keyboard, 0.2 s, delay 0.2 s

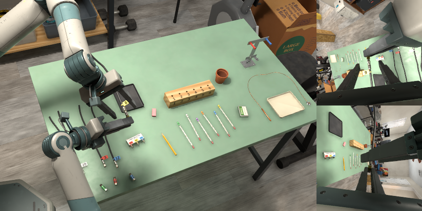R 9 963 640, 76 32 57, 40 -92 -1, 12. L -10 944 679, 48 87 10, -82 49 -31, 66. Camera 2071, 9 80 60, 99 -11 0

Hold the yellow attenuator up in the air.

R> x12 L> d3 r2 w4 k13 q4 j16
